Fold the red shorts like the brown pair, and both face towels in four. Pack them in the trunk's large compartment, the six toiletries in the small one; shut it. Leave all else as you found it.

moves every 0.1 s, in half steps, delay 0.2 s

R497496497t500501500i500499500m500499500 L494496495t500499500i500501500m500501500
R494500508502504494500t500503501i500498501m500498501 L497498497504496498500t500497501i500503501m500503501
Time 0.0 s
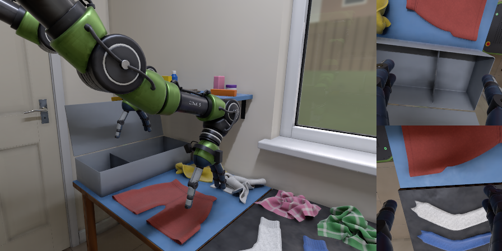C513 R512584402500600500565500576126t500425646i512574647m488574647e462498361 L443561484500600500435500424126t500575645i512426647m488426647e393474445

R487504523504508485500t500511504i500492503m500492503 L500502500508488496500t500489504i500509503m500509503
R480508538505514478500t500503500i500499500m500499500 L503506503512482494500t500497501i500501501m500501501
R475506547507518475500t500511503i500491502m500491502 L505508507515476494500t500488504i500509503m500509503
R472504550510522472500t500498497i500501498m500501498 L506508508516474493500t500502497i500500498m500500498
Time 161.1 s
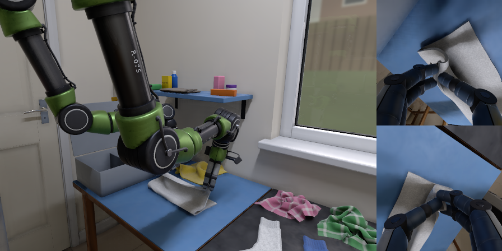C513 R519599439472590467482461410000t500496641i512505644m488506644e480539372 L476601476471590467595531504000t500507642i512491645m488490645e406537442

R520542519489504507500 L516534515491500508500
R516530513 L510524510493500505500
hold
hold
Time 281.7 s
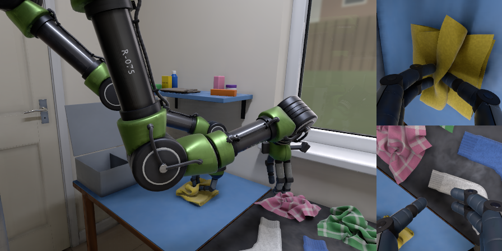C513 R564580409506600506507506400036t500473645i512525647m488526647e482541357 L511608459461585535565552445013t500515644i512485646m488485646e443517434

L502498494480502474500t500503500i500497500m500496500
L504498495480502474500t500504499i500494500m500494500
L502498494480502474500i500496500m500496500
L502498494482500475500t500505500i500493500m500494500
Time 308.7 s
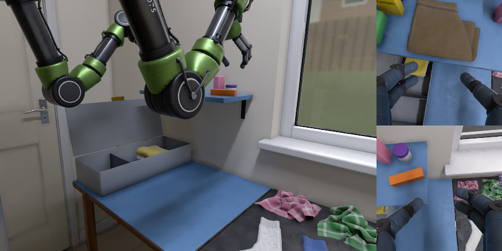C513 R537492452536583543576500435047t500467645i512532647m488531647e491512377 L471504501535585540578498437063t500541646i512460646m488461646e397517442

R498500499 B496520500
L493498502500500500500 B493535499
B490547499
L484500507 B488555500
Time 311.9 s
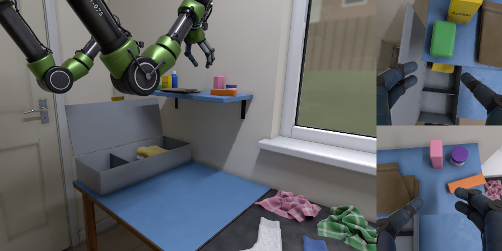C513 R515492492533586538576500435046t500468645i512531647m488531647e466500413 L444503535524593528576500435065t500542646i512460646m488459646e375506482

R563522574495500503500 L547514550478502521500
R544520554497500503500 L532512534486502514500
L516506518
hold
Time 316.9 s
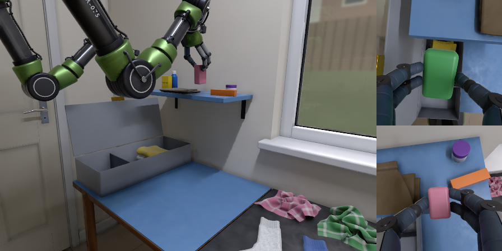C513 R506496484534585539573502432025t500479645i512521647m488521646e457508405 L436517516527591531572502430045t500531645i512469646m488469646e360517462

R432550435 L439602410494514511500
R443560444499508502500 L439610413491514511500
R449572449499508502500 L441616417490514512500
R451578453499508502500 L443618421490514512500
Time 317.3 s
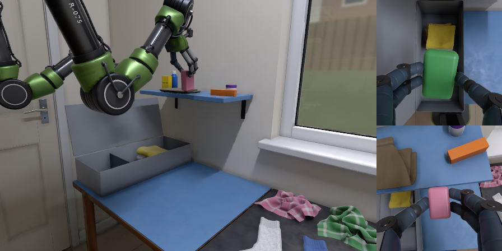C513 R495503473535585539571503430025t500479645i512521647m488521646e446516393 L427533502525593527566504425045t500531645i512469646m488469646e346521447

R452582454499508502500 L447616426492514514500
R452586454499508502500 L449616433492514514500
R451588455497508503500 L454612440489514514500
R448594456496510505500i500486495m500487496 L457608445486512514500
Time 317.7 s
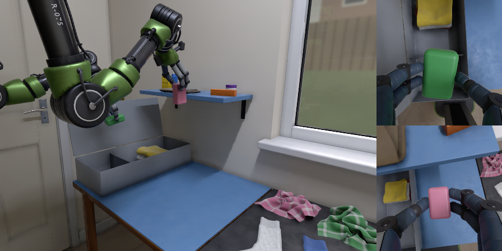C513 R489514466536586537568503427025t500479645i512521647m488521646e437519384 L420549491521595522561505421045t500531645i512469646m488469646e337521439

R449596459496510505500 L462602451485512516500
R449600461496512505500 L466598457485512516500
R451600463496510505500 L469592462486512514500
R455596466496510505500 L472584467487510513500
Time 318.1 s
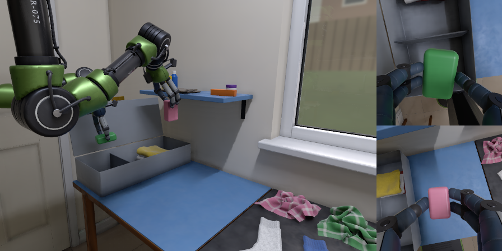C513 R481531459536587533564503423024t500479645i512521647m488521646e422521368 L413568482514598512554503416045t500531645i512469646m488469646e330520434

R466570475 L482558478491506508500
L490532487
hold
hold
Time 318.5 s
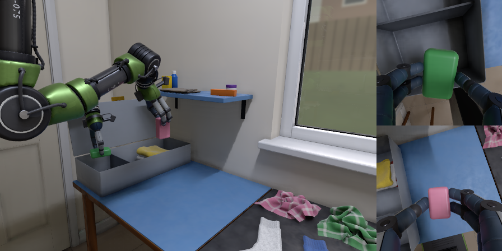C513 R475543454536588530560503420024t500479645i512521647m488521646e415520359 L410579477509599506550501414045t500531645i512469646m488469646e330520433

R498500499
hold
L497502497
L497524497
L497550497
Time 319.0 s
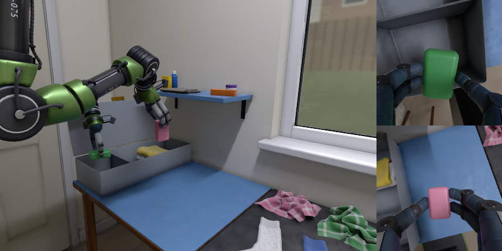C513 R475544454536589530560503420024t500479645i512521647m488521646e415520358 L410580477509599506550501414045t500531645i512469646m488469646e330520433

L498574499499502502500
L500590500
L498598499
L498600499500500503500
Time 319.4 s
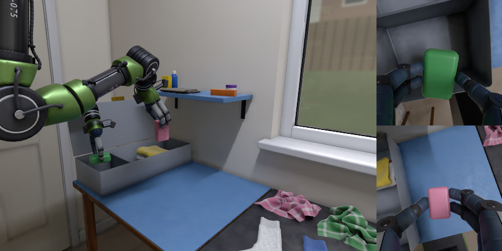C513 R475544454536588530560503420024t500479645i512521647m488521646e415520358 L409588477508600505550500413045t500531645i512469646m488469646e331520434

L498594499
L497584497
L497558497500500500500
hold
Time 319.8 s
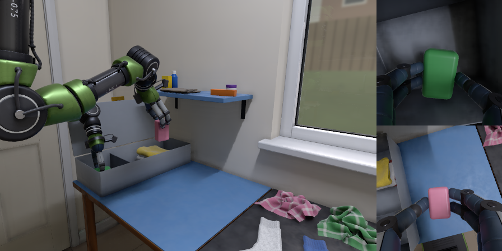C513 R475544454536589530560503420024t500479645i512521647m488521646e415520358 L410603477507600505550501413045t500531645i512469646m488469646e335521437

hold
hold
hold
L498500499
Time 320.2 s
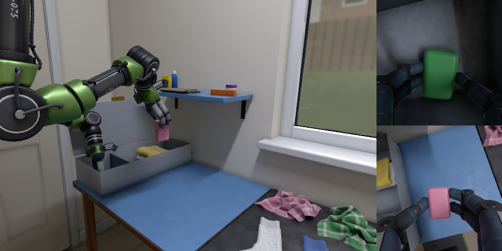C513 R475544454536588530560503420024t500479645i512521647m488521646e415520358 L409609477507600505550501413045t500531645i512469646m488469646e336521438

L500504500
L500506500
L500510500
L500510500
L498498499
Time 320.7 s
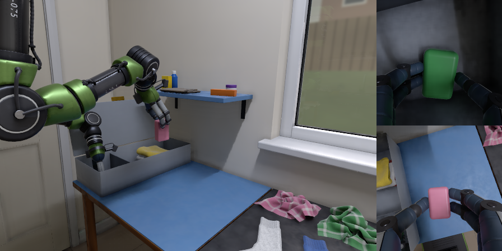C513 R475544454536589530560503420024t500479645i512521647m488521646e415520358 L409610477507600505550501413045t500531645i512469646m488469646e336521438

hold
hold
hold
hold
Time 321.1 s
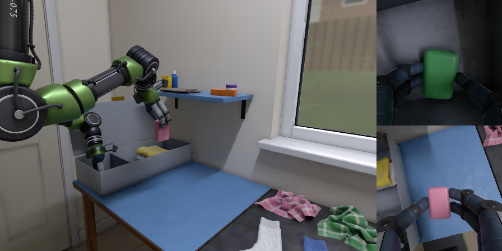C513 R475544454536588530560503420024t500479645i512521647m488521646e415520358 L409610477507600505550501413045t500531645i512469646m488469646e336521438

hold
Lt500487497i500512497m500512497
Lt500495499i500505499m500505499
Lt500501500i500499500m500499500
Lt500502500i500498500m500498500
Lt500503500i500497500m500497500
Lt500503500i500496500m500496500
Lt500503500
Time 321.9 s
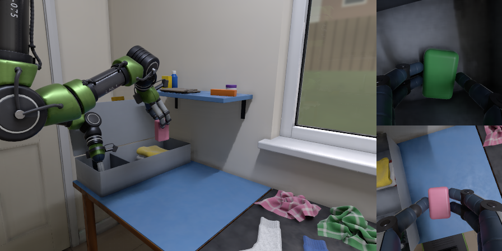C513 R475544454536588530560503420024t500479645i512521647m488521646e415520358 L409610477507600505550501413049t500533645i512468646m488467646e336521438

Lt500503500i500497500
Lm500498500
hold
L500498500
L498476499
L498448499
L498420499
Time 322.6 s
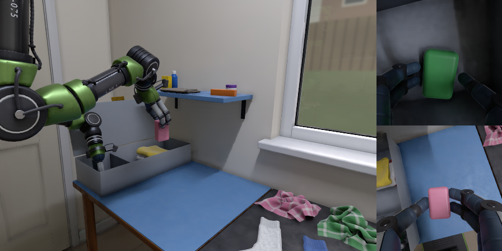C513 R475544454536589530560503420024t500479645i512521647m488521646e415520358 L410609477507600505550501413056t500537645i512464646m488463646e336521438

L498404499
L497394500503500497500
L500388503504500495500
L501386506506498492500
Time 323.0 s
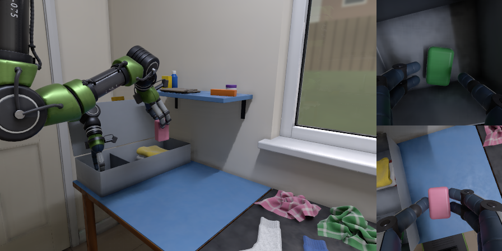C513 R475544454536588530560503420024t500479645i512521647m488521646e415520358 L410596477507600505550501413057t500537645i512464646m488463646e333520436

L502382510509498492500
L505382517512494489500
L510380526513490487500m500501500
Rt500514495 L515380538513486484500
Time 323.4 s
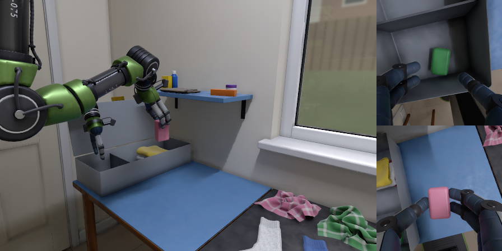C513 R475544454536589530560503420024t500479645i512521647m488521646e415520358 L410578479512599510551502414057t500537645i512464646m488463646e329520433

L522380549514484483500
L530380558515484481500
L537380566517484483500
L542382570517482483500t500499500i500501500
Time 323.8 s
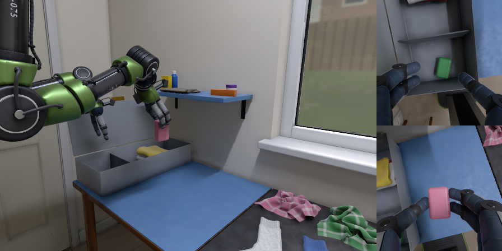C513 R475544454536588530560503420024t500479645i512521647m488521646e415520358 L413561485518597517557504418056t500537645i512464646m488464646e329520432

L544382569517482483500
L548380565515484481500t500497500i500502500m500502500
R496500499 L551378561514488483500t500500501i500501500m500501500
R477510507 L553376561511490483500
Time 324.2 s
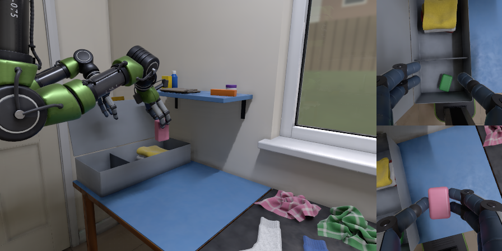C513 R475544454536588530560503420024t500479645i512521647m488521646e415520358 L419543496525593527565505424055t500537645i512464646m488464646e335521437

R450526514500502500500 L555374560510490485500t500500501
R423540525499502502500 L558374562508490486500
R405548531499504502500 L558376562508490486500t500499500
R393550540 L561382565508492486500
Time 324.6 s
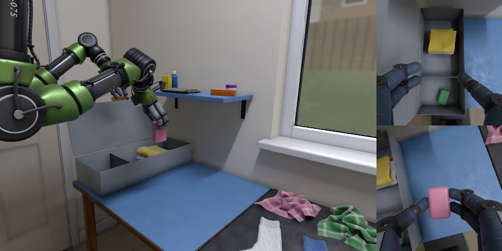C513 R471546456536589530560503420024t500479645i512521647m488521646e415520357 L428524507531589535569504428054t500536646i512465646m488465646e346521447

R387552548499504502500 L562390566507492485500i500501500m500501500
R382550554 L566402568507492485500
R378548558499504502500 L569414571508492486500
R376542564 L572428573506492489500
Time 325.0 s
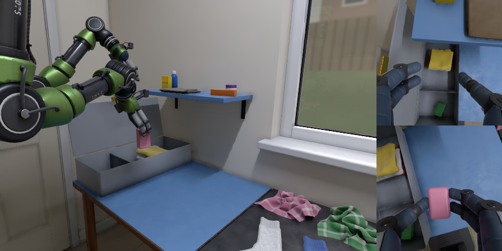C513 R453555463536589527558502418024t500479645i512521647m488521646e419519351 L439504519536584540573501432053t500535646i512465646m488465646e362516464

R375536569500504503500 L575438576
R377534573 L578448578
R378532574500504503500 L583456582500500500500
R385534572 L584464583499500502500
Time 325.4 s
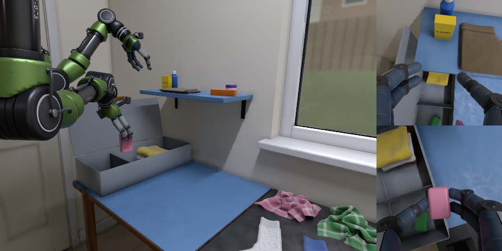C513 R433562473536590526556501417024t500479645i512521647m488521646e425520358 L451493531538582543576500435053t500535646i512466646m488466646e373509475

R392534570 L584472581
R402536565 L579484577496500502500
R411536559 L575496573496500502500
R435528542 L570506569496500502500
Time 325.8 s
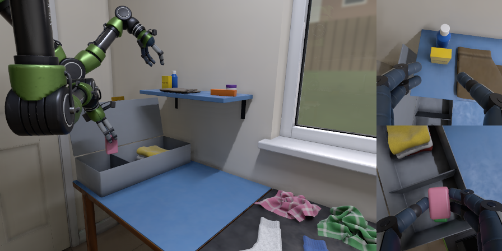C513 R416568484536590525554501416024t500479645i512521647m488521646e424521371 L464489545537583542576500435053t500535646i512466646m488466646e384499486

R460516524 L565516566497500503500
L548516549
L530510527499500502500
hold
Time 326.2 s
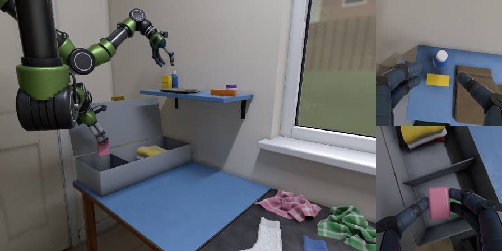C513 R408571490536590525555501416024t500479645i512521647m488521646e422521377 L473490555535584540576500435053t500535646i512466646m488466646e389492491

hold
hold
hold
hold
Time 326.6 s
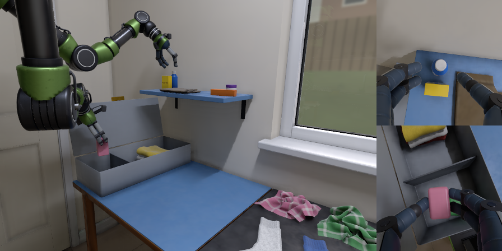C513 R408571490536590525555502416024t500479645i512521647m488521646e422521378 L475491558535585540576500435053t500535646i512466646m488466646e391489494

hold
L500500497
R503500497
hold
L500498497
hold
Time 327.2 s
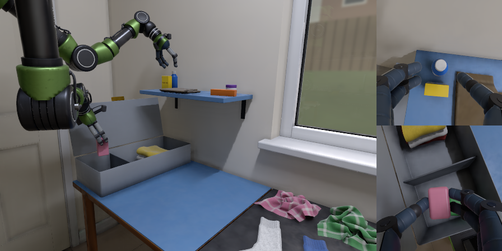C513 R408572490536590525555502416024t500479645i512521647m488521646e422521378 L475491558535585540576500435053t500535646i512466646m488466646e391489494

hold
R498520499500502500500 L504512501t500499500m500501500
R498544499 L507526503m500501500
R498568499 L511542506t500495499i500503500m500503500
R498582499 L514548508t500499499i500500501m500500501
